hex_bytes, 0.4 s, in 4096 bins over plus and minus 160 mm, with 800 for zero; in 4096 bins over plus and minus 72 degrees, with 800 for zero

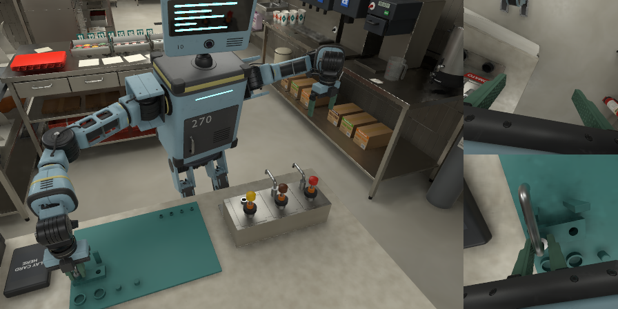R -459 862 524, 0 100 -1, 94 0 34, 22. L 384 610 1130, 0 100 0, 84 0 54, 110. Base. Camera 906, 1 60 80, 100 -2 0

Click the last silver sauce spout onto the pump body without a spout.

82097E640800800800FFF800800800800800800000800800800
